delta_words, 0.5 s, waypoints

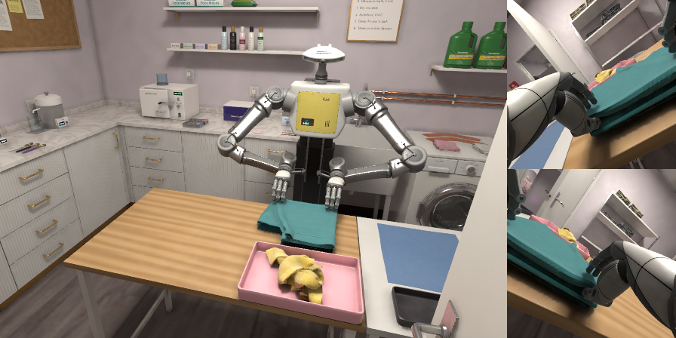R 136 674 1218, -17 82 -55, -23 -57 -79, 35, tips 15 27 133, 26 78 135, 7 79 136, -11 80 132. L 338 672 1158, -16 82 -55, 23 57 79, 30, tips 15 -30 133, 25 -77 136, 7 -75 135, -11 -79 132. Base. Camera 730, 1 40 92, 100 -2 0

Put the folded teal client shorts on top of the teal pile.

R up 4 tipaway 0 open 19t498487500i499506500m500505499r500504500 L up 3 near 1 tipaway 0 open 24t497514500i499494499m500492499r500496499 B500500500
